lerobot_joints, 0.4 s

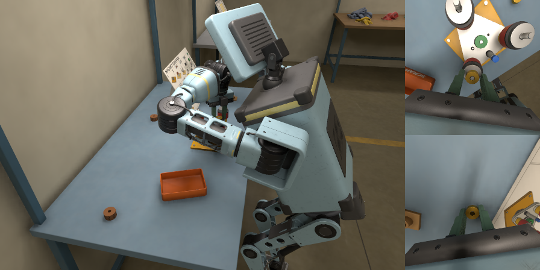R joints 119 60 -96 78 91 -84 -117, 560 -464 15, -1 0 -100, 72 70 -1, 28. L joints 129 5 -79 109 -77 98 -116, 344 -50 165, 0 0 -100, -66 -75 0, 36. Torso joints 371. Base. Camera -20 932 774, 34 -76 -56, -91 -41 -1
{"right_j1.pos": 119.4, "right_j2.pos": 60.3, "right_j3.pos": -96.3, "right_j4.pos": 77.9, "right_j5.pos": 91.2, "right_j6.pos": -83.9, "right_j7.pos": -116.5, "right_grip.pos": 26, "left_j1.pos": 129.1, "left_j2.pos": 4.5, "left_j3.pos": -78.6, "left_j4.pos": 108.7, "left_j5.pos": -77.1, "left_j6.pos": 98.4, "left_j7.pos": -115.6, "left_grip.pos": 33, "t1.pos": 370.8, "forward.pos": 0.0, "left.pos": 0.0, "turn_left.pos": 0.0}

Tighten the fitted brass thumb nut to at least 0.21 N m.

{"right_j1.pos": 119.2, "right_j2.pos": 60.2, "right_j3.pos": -96.4, "right_j4.pos": 77.7, "right_j5.pos": 91.2, "right_j6.pos": -83.7, "right_j7.pos": -116.6, "right_grip.pos": 16, "left_j1.pos": 133.1, "left_j2.pos": 5.4, "left_j3.pos": -82.3, "left_j4.pos": 108.8, "left_j5.pos": -74.5, "left_j6.pos": 93.9, "left_j7.pos": -65.1, "left_grip.pos": 33, "t1.pos": 372.0, "forward.pos": 0.1, "left.pos": -0.2, "turn_left.pos": 0.0}
